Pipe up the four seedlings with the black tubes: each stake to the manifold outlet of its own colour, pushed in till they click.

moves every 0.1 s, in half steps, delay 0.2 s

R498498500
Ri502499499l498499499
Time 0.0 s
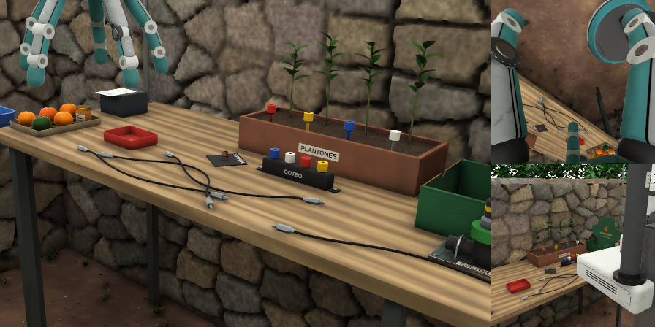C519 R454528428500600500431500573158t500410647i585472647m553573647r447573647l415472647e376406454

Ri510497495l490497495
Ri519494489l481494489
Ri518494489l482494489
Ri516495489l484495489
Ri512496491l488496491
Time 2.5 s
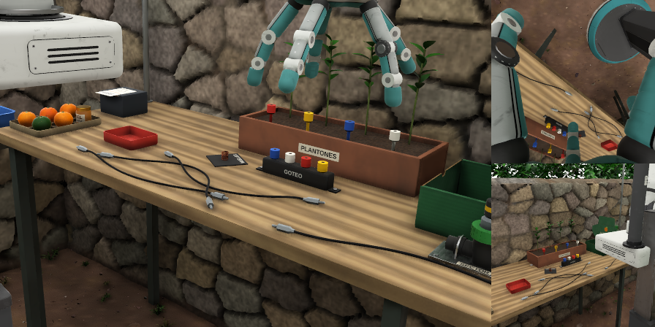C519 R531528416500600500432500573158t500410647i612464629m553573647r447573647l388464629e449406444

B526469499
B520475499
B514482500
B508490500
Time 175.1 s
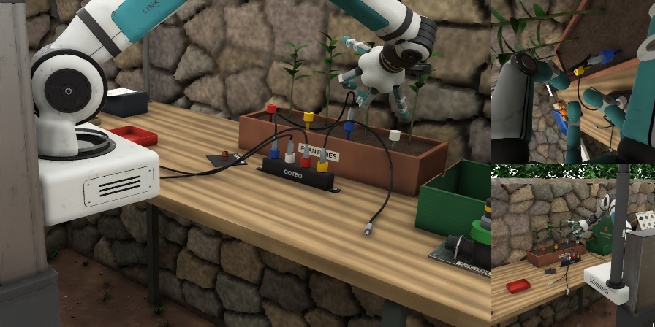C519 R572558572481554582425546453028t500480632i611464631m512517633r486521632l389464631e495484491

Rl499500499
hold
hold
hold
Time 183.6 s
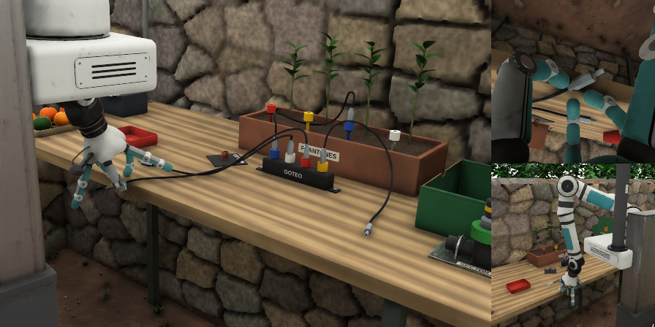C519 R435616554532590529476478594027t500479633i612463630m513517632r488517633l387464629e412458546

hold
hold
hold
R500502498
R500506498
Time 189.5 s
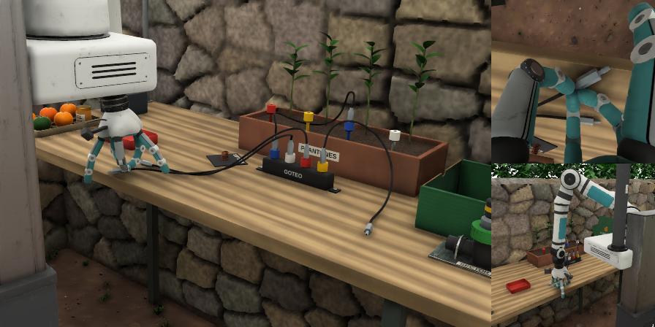C519 R436613564515599497497503600004t500489632i591471644m508510632r497505632l409470644e427451544

R502510508502506512500m497497498r502497497
R502508506502504510500t500504497l499500500
R502506504502502508500i498500501l501500501
R502504504
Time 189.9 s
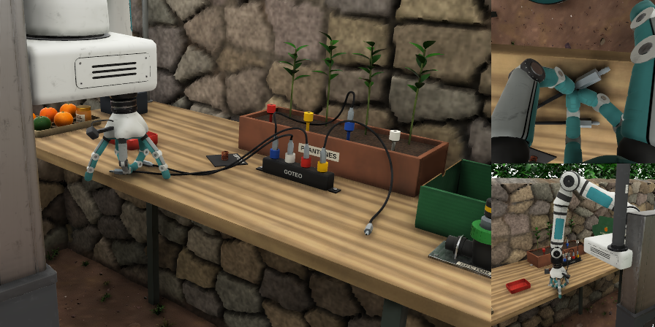C519 R436615567506600496501504600004t500489633i592470644m508510632r497505632l408470643e432453546

Rt500505496i498501501m497496497r503496496l503501501
Rt500506496i498501501
Rt500506495m496495496r504495495
Rt500507495l503502502
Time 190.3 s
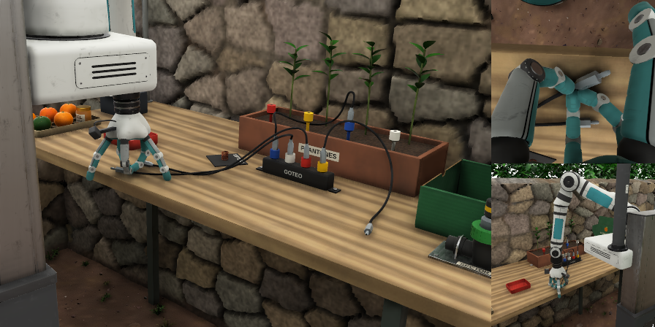C519 R436615568504600496502504600004t500489632i591471645m508510632r497505632l408469643e434454546

hold
hold
R498502498500500502500t500506495i501500499m496496496r503496495l502502501
Rt500500498i509497495m499500498r499501498l495500497
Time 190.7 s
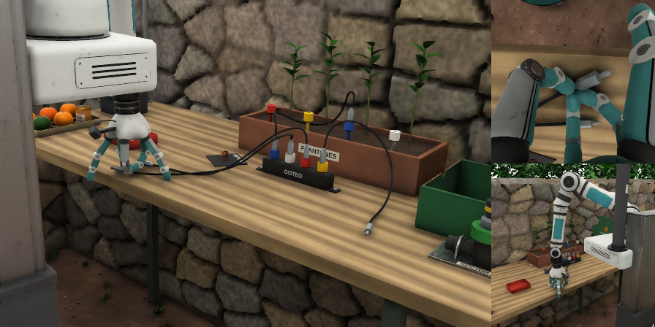C519 R436615568504600496502504600003t500489632i590471645m508510632r497505632l408469643e434454546

R498500496t500493500i516495491m503505500r494509500l486496491
R496500496t500490501i516495490m505507501r491512501l482495488
Rt500490501i512496491l484495489
R496498496t500495501i506498495
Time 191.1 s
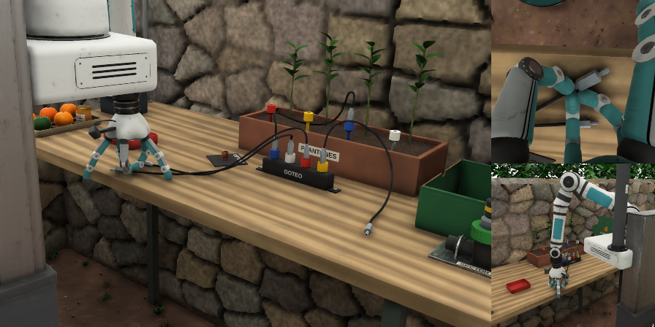C519 R436616568503600496502504600010t500486632i601467639m509512632r494508631l400467639e434454546

hold
Ri505498496
Ri504499496l498500498
Ri504499496
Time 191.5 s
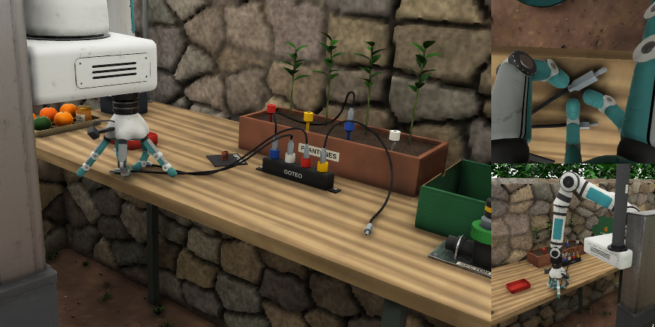C519 R435616568503600496502504600026t500479633i608465634m512517633r488517633l389464631e433454546

hold
Ri502499498l497499497
R498500496
R492502494502498502500i502499498
R488504492504498504500i504499496
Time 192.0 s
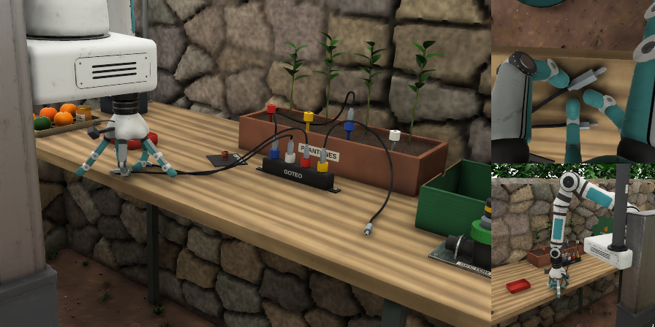C519 R435616568503600496502504600026t500479633i609465633m512517633r488517633l389464631e433454546

hold
hold
hold
R500500498t500504500i504498496m498497500r502497500l499499499
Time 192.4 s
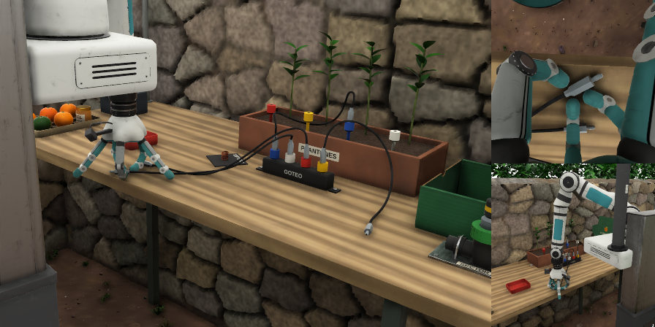C519 R433616567501600498501502600026t500479633i609465633m512517633r488517633l388464630e433454546

R500502498t500506500m497496500r503496500
R500502498498500500500r503496500
Rt500505500m497496500r503496500l499500499
R500502496t500505500m497497501r503496501
Rt500500499m500501501
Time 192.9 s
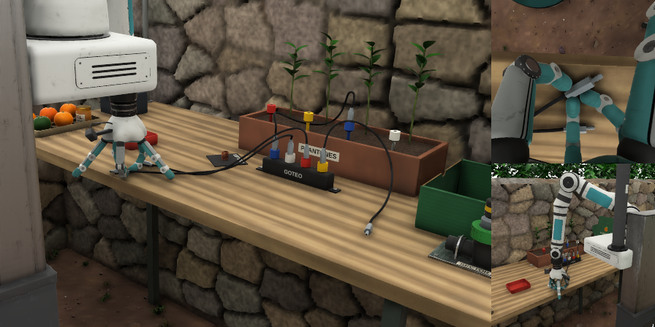C519 R433617567501600498501502600017t500484633i610464632m510513632r490514632l388463630e433454546

Rm501501500r503496500
R500504496t500504497m498497498r502498498
Rt500511493i500501500m495493495r504495495l501500501
Rt500516489i497501502m492489492r506492492l504501503
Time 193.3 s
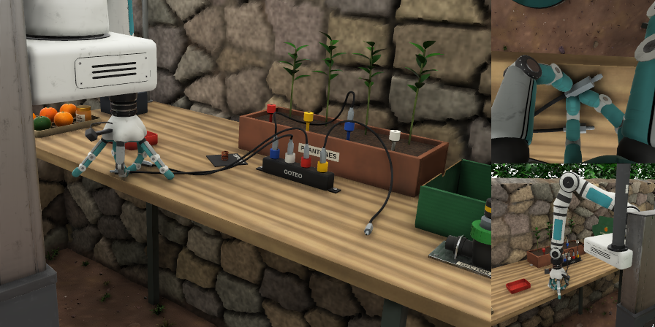C519 R433617567501600497501503600013t500484633i610464632m509513632r493509632l389464631e433454546

Rt500516488i495502505m492488490r507490490l507502506
Ri495501504l507502505
Rt500513489i496501503m493488491l506502505
Rt500510492m494490493r504493494l506502505
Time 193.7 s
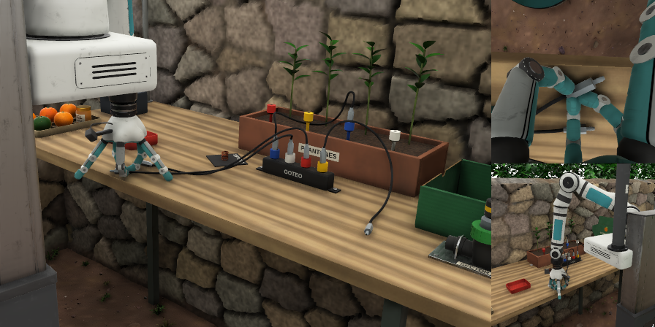C519 R433617567501600497501503600008t500489631i605466636m507512631r495509631l393465634e433455547

R500500498t500508495i499501501m496492495r503494496l506502505
R500488506500502502500t500506497i501500499m497494497r501496498l503501502
R500474520500504502500t500503498i503499498m498496498r500498499l501500500
R500456546500508502500t500503498i503499497m499496498r500499499l497499497
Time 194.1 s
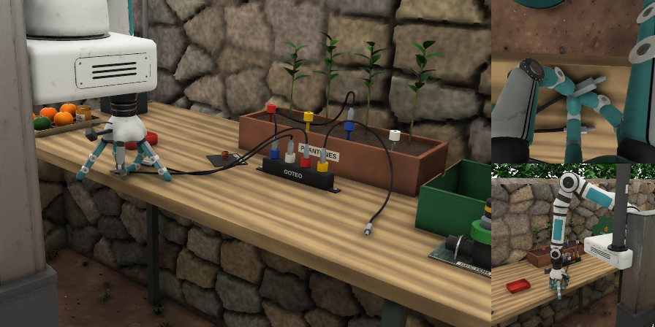C519 R434616567501600497501503600007t500489631i602467638m507512632r495508631l396466637e433455546

R500444570500514502500i505498496r501498499
R502442594500518502500t500504497m498495497r501497498
R508444608500524502500t500505497i504499497m498494497r502497498
R518442608502528502500i502499498r502497497
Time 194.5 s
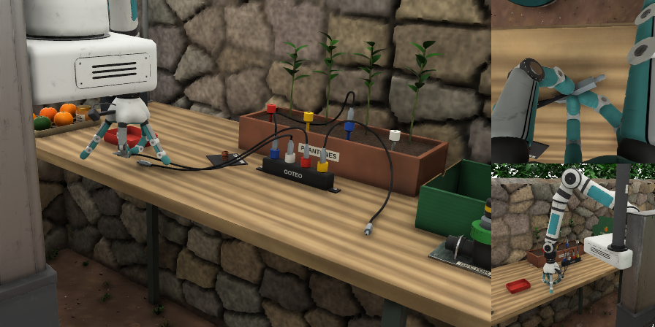C519 R433607580499600497509503600008t500489632i603467638m507512632r494509632l400467639e433450544

R530436600502532502500t500506496m497494496r502496497l496499497
R544422582504540500500t500507495i499500500m497493495r503496496
R556410562506546498500
R564400542510550498500t500508494m496492494r504495495
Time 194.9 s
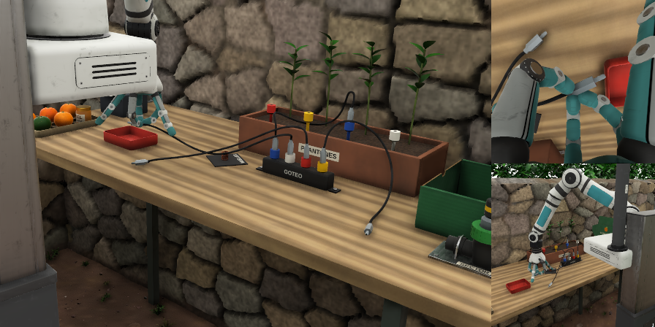C519 R438593604497600498532503595008t500489632i603466638m507512633r494508632l399467639e436449543

R568394528510556500500m496491494
R572392518512562502500r504494495
R576396512512566504500t500509493m496490493r504494494
R582402502512570508500i504499497r505493494
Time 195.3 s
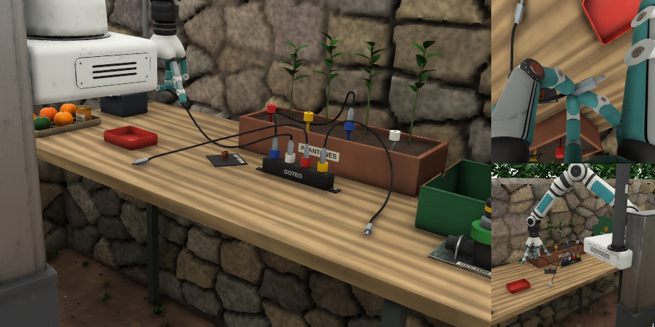C519 R453571614498600505567497574008t500489632i600467640m507512633r494508632l398467639e442441537

R588406492514574510500t500510492m495490492l498500499
R594416482514578514500
R598426474516580518500t500511491i503499498m495489491r505493493l499500499
R604438466516580522500
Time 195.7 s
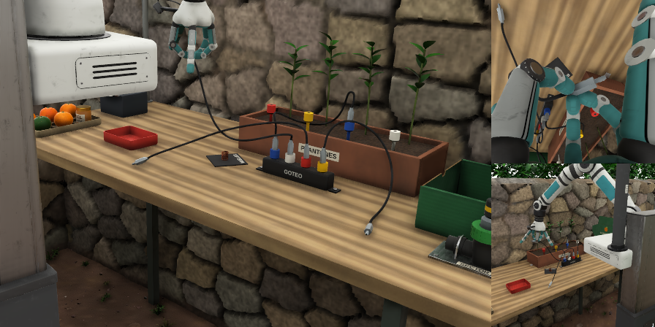C519 R472550614497599517596498526007t500489632i600467640m506512633r494508632l397467638e448430525

R608448458518578526500t500512490m494488490r506492492l501500501
R610458452518576528500i501500499l504501502
R612466444518576532500
R612472438518572536500t500513489i499500501m494486489r507491491l503501502
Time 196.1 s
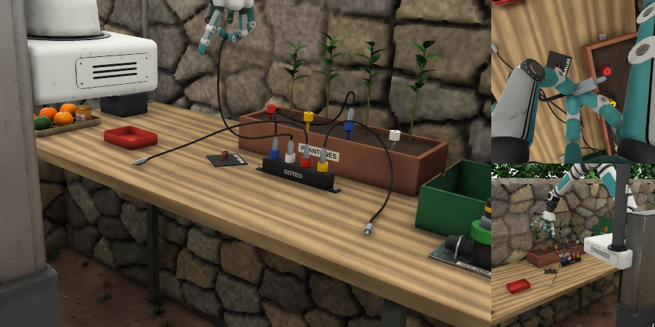C519 R495537607494595532593517467007t500489632i603467638m506513633r494508632l397467638e455424513

R614480436520570538500i497501502l505502503
R614492436520568542500t500514488i495501503r507490490l506502503
R614502436520566546500i497501502m494485488l505501503
R614514436522562548500i497501502l505501502
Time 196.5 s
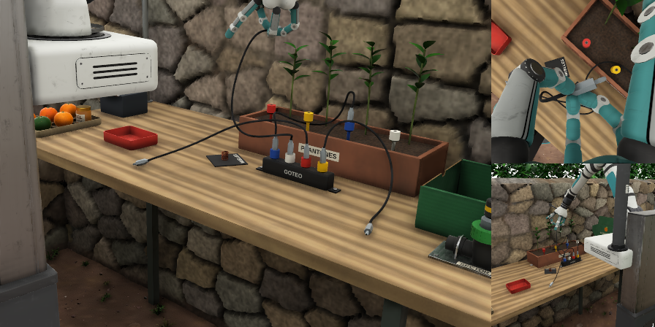C519 R520532595490586550553547429007t500489632i601467639m506513633r494508632l403469641e464422504

R612528436522560552500i496501502l505501502
R608542440522554554500
R606552444522550554500
R604560450522546554500i497501501r508490490
